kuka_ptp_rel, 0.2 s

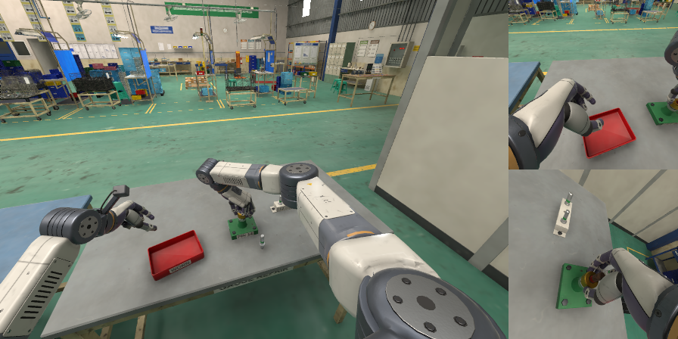R joints 78 38 -89 58 71 -113 156, 578 -413 92, 0 0 -100, -75 -67 0, 29, tips 16 24 124, 24 69 125, 6 68 125, -10 40 64, -21 39 58. L joints 57 5 -49 75 45 -62 50, 656 -119 188, -10 -56 -82, -98 19 0, 21, tips 15 -22 124, 15 -72 126, 6 -43 74, -10 -40 67, -21 -39 60. Torso joints 758. Base. Camera 117 -60 643, 63 -58 -52, -67 -74 0

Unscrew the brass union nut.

R: PTP_REL {A1 1.44, A2 5.45, A3 -4.18, A4 13.60, A5 -7.69, A6 7.07, A7 -14.44}
R: GRIP(13.9)
R: SET_thumb({thumb_x 0.2, thumb_y 2.0, thumb_z -1.0})
R: SET_index({index_x -0.6, index_y -2.4, index_z -1.1})
R: SET_middle({middle_x -0.4, middle_y -2.3, middle_z -0.7})
R: SET_ring({ring_x 0.0, ring_y 0.0, ring_z -2.7})
R: SET_little({little_x 0.9, little_y -0.1, little_z -1.7})
L: PTP_REL {A1 -0.09, A2 -0.04, A3 -0.04, A4 -0.20, A5 -0.01, A6 0.19, A7 -0.12}
L: GRIP(21.0)
SET_torso({t1 1.4})
